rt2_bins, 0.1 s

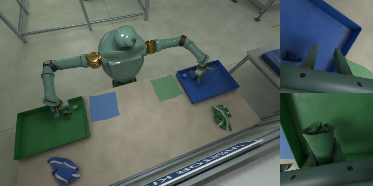R 359 -558 118, 0 1 -100, 11 -99 -1, 22. L 478 585 175, 40 13 -91, 33 -94 1, 36. Base. Camera 857 -163 1094, -42 19 -89, 34 94 4

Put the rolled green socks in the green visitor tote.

0 123 116 126 129 128 123 208 128 128 128 128 128 128 171 128 128 128
